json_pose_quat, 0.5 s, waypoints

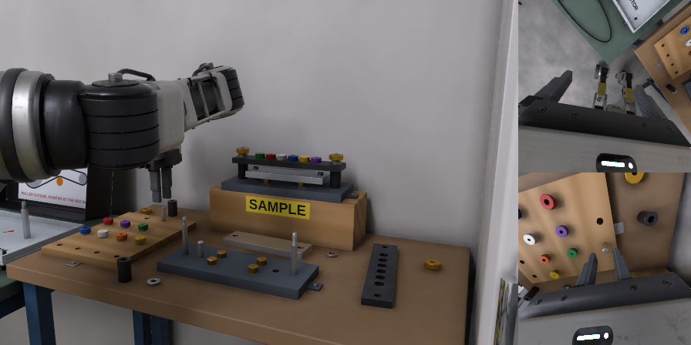R 576 -250 64, 0 0 -100, 82 -57 0, 28. L 367 167 245, 0 0 -100, 0 -100 0, 110. Base. Camera -522 -287 347, 96 -17 -21, -18 -98 0
{"right": {"position": [0.576, -0.250, 0.064], "rotation": [0.000, -0.886, -0.464, 0.001], "gripper": 0.028}, "left": {"position": [0.367, 0.167, 0.245], "rotation": [0.000, 1.000, 0.001, 0.001], "gripper": 0.110}, "base": [0.000, 0.000, 0.000]}

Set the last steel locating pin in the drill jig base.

{"right": {"position": [0.577, -0.250, 0.029]}, "left": {"position": [0.367, 0.167, 0.244]}}
